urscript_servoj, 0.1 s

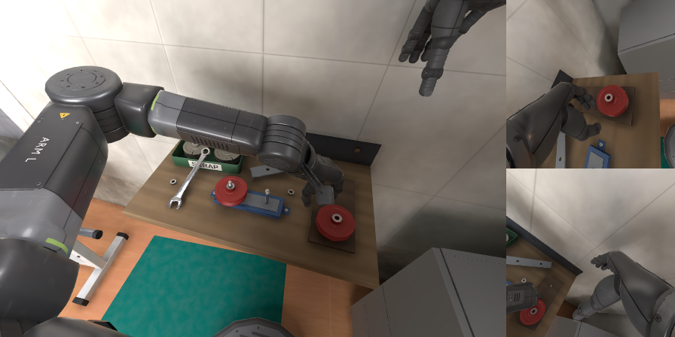R joints 116 36 -74 99 -99 101 -120, 473 -160 1263, 0 0 -100, 100 0 0, 96, tips 15 -12 123, 21 106 124, 4 106 125, -13 107 122, -28 104 102. L joints 96 24 -99 113 65 -53 46, 404 -68 986, 0 1 -100, -60 80 1, 35, tips 15 -22 124, 24 -72 126, 6 -72 125, -10 -40 66, -21 -39 60. Torso joints 319. Base. Head 14 46. Camera 82 -3 1412, 66 18 -73, 24 -97 -2
servoj([2.0291, 0.6337, -1.2899, 1.7221, -1.7260, 1.7568, -2.1003]) # right
rq_move(0) # right
set_thumb([0.015, -0.012, 0.123]) # right
set_index([0.021, 0.106, 0.124]) # right
set_middle([0.004, 0.106, 0.125]) # right
set_ring([-0.013, 0.107, 0.122]) # right
set_little([-0.028, 0.104, 0.102]) # right
servoj([1.6763, 0.4265, -1.7245, 1.9760, 1.1383, -0.9247, 0.8037]) # left
rq_move(162) # left
set_thumb([0.015, -0.022, 0.124]) # left
set_index([0.024, -0.072, 0.126]) # left
set_middle([0.006, -0.072, 0.125]) # left
set_ring([-0.010, -0.040, 0.066]) # left
set_little([-0.021, -0.039, 0.060]) # left
set_torso([0.319])
set_base([0.000, 0.000, 0.0000])
set_head([0.2445, 0.8017])

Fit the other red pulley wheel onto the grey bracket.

servoj([2.0243, 0.6344, -1.2922, 1.7280, -1.7289, 1.7532, -2.0956]) # right
servoj([1.6527, 0.2820, -1.7080, 1.8968, 1.0973, -0.9584, 0.8751]) # left
rq_move(161) # left
set_thumb([0.015, -0.021, 0.124]) # left
set_index([0.024, -0.071, 0.125]) # left
set_middle([0.006, -0.071, 0.125]) # left
set_torso([0.321])
set_base([0.000, 0.000, -0.0002])
